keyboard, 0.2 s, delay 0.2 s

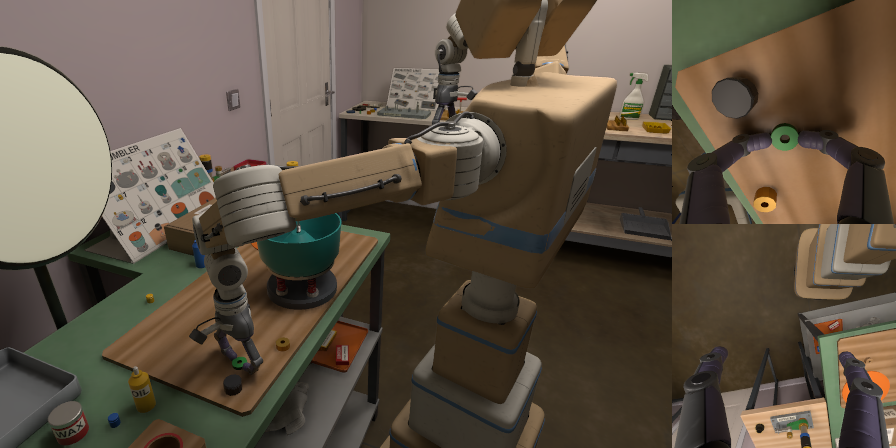R 323 339 1287, 0 100 0, -62 0 -79, 126, tips 0 -74 146, 0 74 147. L -201 636 642, 0 100 0, -76 0 65, 26, tips 0 22 129, 0 -20 130. Base. Camera 1495, -1 45 90, 100 1 0

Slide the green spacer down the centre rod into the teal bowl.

L> d5 r25 w11 q3 x17 thumb 0 -3 0 index 0 2 0
